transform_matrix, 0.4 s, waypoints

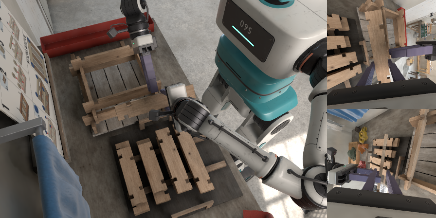R 425 -62 1023, 13 69 -71, -13 -70 -70, 34. L 399 -15 996, -13 -70 -70, -12 -69 71, 49. Base. Camera 658 411 1709, -27 -47 -84, -87 49 1
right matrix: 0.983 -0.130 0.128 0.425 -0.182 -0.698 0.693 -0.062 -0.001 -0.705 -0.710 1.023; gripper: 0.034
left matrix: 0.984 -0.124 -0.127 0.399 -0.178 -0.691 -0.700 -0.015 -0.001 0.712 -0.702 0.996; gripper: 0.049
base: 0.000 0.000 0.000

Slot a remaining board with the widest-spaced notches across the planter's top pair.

right matrix: 0.985 -0.123 0.121 0.431 -0.173 -0.699 0.694 -0.033 0.000 -0.705 -0.710 0.994; gripper: 0.000
left matrix: 0.983 -0.130 -0.133 0.400 -0.186 -0.691 -0.699 -0.014 -0.001 0.711 -0.703 0.996; gripper: 0.039
